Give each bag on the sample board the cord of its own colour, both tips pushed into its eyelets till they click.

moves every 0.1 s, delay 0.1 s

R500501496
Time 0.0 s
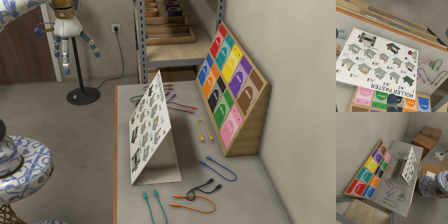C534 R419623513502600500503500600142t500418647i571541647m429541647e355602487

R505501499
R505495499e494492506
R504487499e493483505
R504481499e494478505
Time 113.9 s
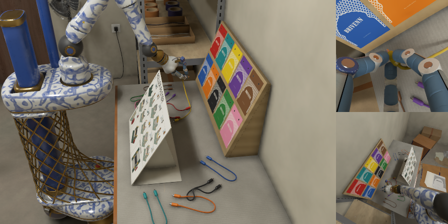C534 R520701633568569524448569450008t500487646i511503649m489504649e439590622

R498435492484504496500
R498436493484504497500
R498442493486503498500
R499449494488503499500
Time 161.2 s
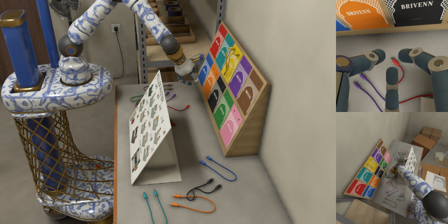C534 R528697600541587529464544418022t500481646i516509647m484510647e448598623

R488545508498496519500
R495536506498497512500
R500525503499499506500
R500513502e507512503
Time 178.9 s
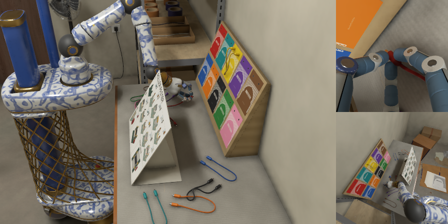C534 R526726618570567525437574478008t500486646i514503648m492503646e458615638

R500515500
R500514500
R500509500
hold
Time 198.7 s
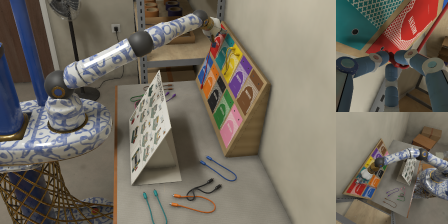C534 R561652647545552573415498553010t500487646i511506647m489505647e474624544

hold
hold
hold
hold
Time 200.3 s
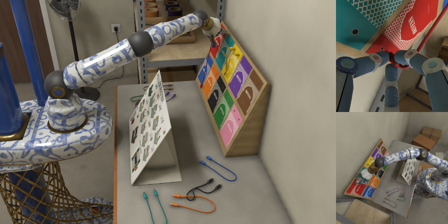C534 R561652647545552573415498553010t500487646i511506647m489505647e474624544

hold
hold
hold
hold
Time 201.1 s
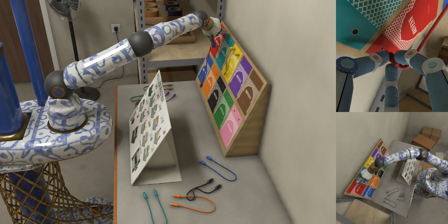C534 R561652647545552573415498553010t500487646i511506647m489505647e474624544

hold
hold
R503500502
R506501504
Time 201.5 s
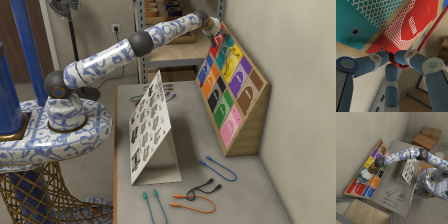C534 R561652647545552573415498553010t500487646i511506647m489505647e474624544

R505502504
R503501503
R503500502
R503500503
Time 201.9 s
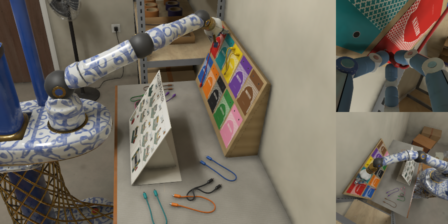C534 R563653648545552573415498553010t500487646i511506647m489505647e475627548

R502500503
R502501501
hold
hold
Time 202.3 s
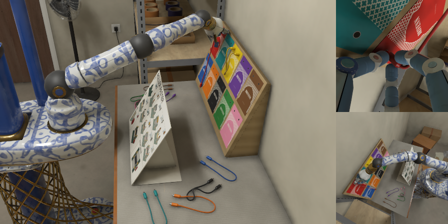C534 R564653649545552573415498553010t500487646i511506647m489506647e475628550

hold
hold
hold
hold
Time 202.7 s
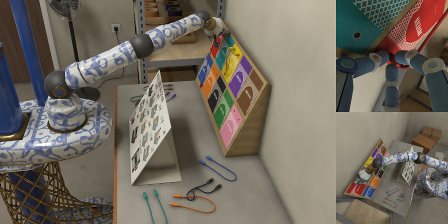C534 R564653649545552573415498553010t500487646i511507647m489506647e475628550

hold
hold
hold
hold
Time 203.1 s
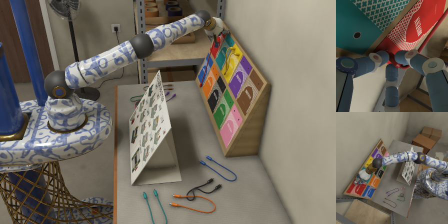C534 R564653649545552573415498553010t500487646i511507647m489506647e475628550

hold
hold
hold
hold
hold
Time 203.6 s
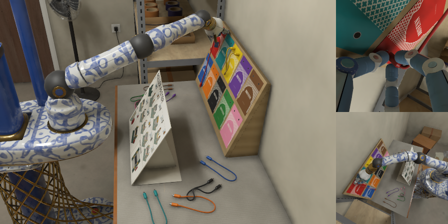C534 R564653649545552573415498553010t500487646i511507647m489506647e475628550

hold
hold
hold
R502500500
hold
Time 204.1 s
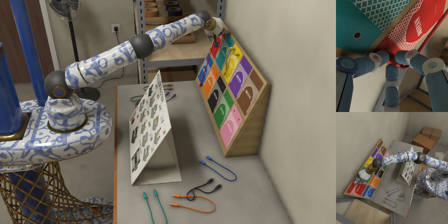C534 R564653649545552573415498553010t500487646i511507647m489506647e475628550

R502501500
R503500500
R503500500
R502502500
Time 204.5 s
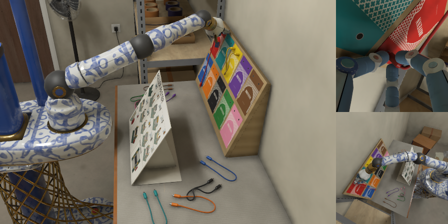C534 R564653649545552573415498553011t500487646i511507648m489507647e475629551

hold
R501502500
hold
R501500501
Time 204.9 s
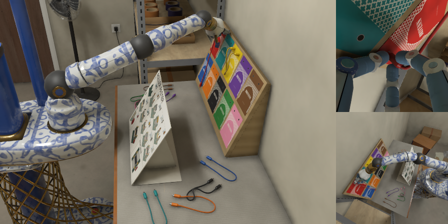C534 R564653649544552573415498553011t500487646i511508648m489507647e475629551

hold
hold
hold
R502501501
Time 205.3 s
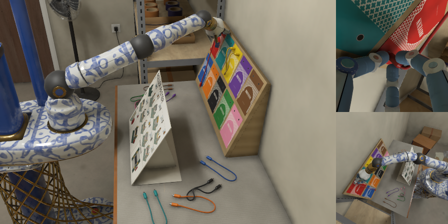C534 R565653649545552573415498553011t500487646i511508648m489507647e475629551

R503501501
hold
hold
hold
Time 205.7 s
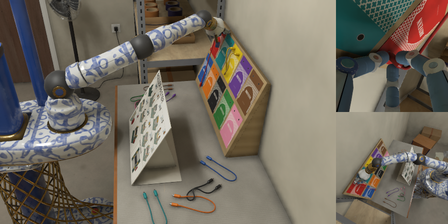C534 R565653649544552573415498553011t500487646i511508648m489507647e475630552

hold
hold
hold
hold
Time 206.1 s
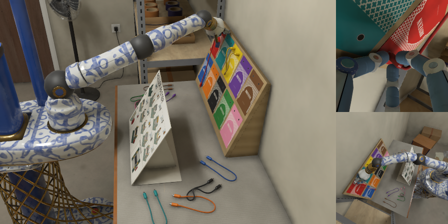C534 R565653649544552573415498553011t500487646i511508648m489507647e475630552

Ri495498498m505498498
Ri499499499m501499499
Rt500499500i501500500m499500500
Rt500498500i501501500m499501500
R501501500t500496500i501501500m498501500
Rt500495501i502502500m498502500
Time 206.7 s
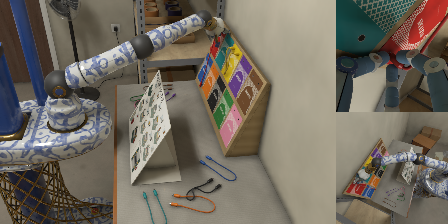C534 R565653649545552573415498553012t500488646i513509648m488508648e475630552

Rt500493502i503502500m497502500
Rt500492502
Rt500492502
Rt500491502
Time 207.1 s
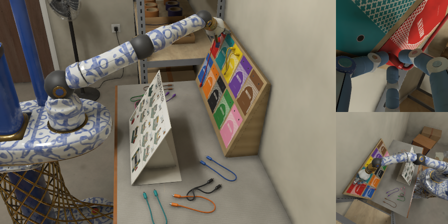C534 R565653649545552573415498553018t500486645i515510648m485510647e475630552

R501500500499502499500t500491503
R497500502496511494500t500491504
R494502503494520490500t500490504
R494504503493524488500t500491503
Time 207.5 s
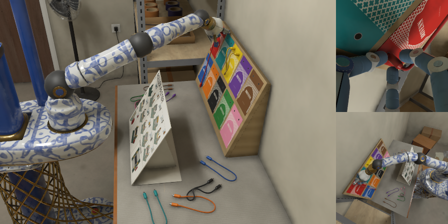C534 R564653650552552568419503559020t500483645i516511648m484510648e473625551

R496503503492525487500e457471551
R497499504492526486500
R497497505493525486500t500498501
R496495505495517490500t500503500
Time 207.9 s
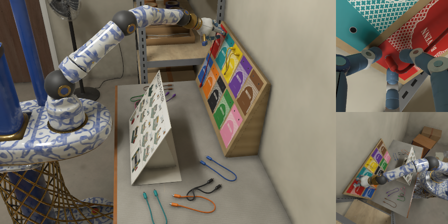C534 R563655650581545538448523582026t500475648i516511648m484510648e456612570

R497498503t500507498i500500499m500500499
R499500500499503499500i500499499m500499499
Rt500504499
Ri500499500
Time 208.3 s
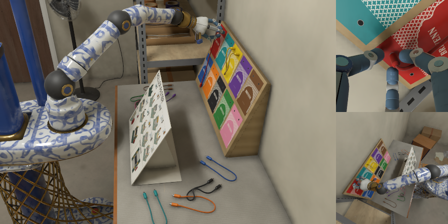C534 R563654650589539523463530588022t500480647i516511647m484510647e451615578

Ri500499500
hold
hold
hold
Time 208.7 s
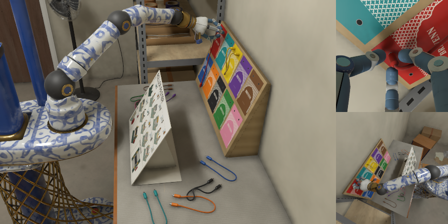C534 R563654651589539523464531588021t500482647i516509647m484509647e451616579

hold
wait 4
Ri499499500m501500500
Rt500505500i495497500m504497500
hold
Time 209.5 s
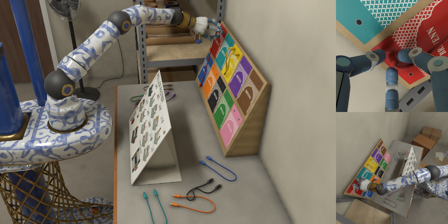C534 R562654651589539523464531588020t500482647i515509647m485509647e451616579

Rt500505500i495497500m505497500
Rt500501500i497498499m502499499
Rt500505498i492496496m507496497
Rt500510495i485492491m514493492
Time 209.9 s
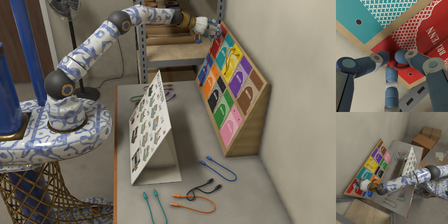C534 R562654651589539523464531588011t500487647i512506647m488506647e451616579

Rt500514493i481490488m519490489
R500499500
R501500500m518491489
R502500500
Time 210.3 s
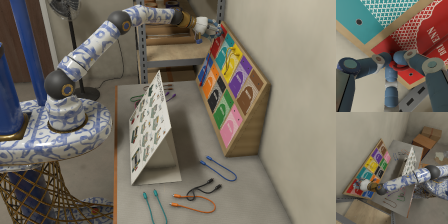C534 R563654651589539523464531588006t500490645i510505646m489505646e451616579

R504501500
R505502500
R506502500
R506503500
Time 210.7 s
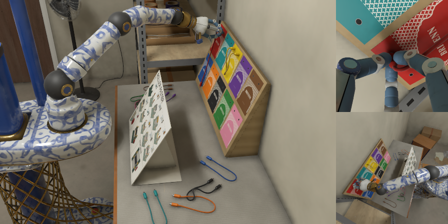C534 R563654651589539523464531588006t500491645i510505646m489505646e452617579

R507503500
R507503501
hold
hold
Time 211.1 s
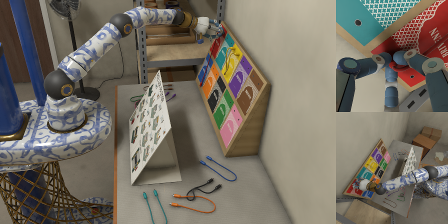C534 R564654651589539523464531588006t500491645i510505646m489505646e453619579

hold
R500500500
R497499499
R497499499
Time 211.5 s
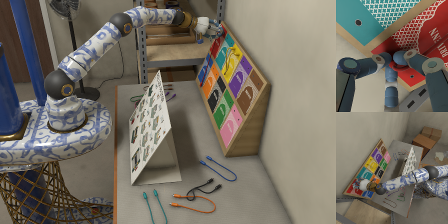C534 R564654651589539523464531588006t500490645i510505646m489505646e452618579

hold
hold
hold
hold
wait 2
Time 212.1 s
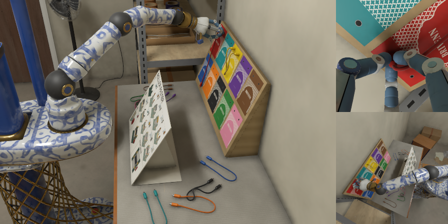C534 R564654651589539523464531588006t500490645i510505646m489505646e452617579

R499499500t500510494i483491489m517491489
R500500500t500498498i495498495m505498495
Rt500478502i515510501m485510501
R498499499t500471502i528518501m472517501
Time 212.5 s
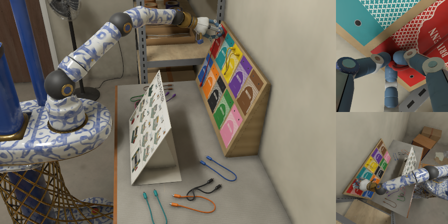C534 R564655651589539523464531588008t500488645i511505645m488505645e452618579

R496498499t500469501i530518501m471518501
R494497498i519511500m482511500
R487493496501500500500
R478489492502501502500t500498500i502501500
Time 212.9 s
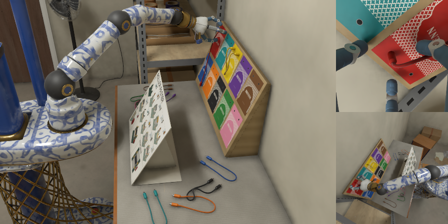C534 R562654651589539523464531588074t500455646i539522647m461522647e451616579

R471486488509506508500
R470488486517510514500
R477496481521513516500
R486505476521516517500
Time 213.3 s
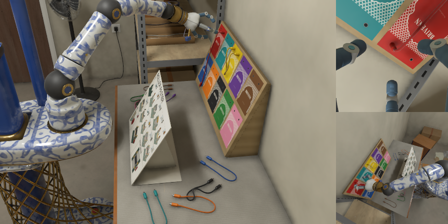C534 R550649645586547522471509595076t500454647i540523647m460523647e443602574

R493513473521517518500
R498518470520518518500
R500520468519519518500
R500520468519519517500
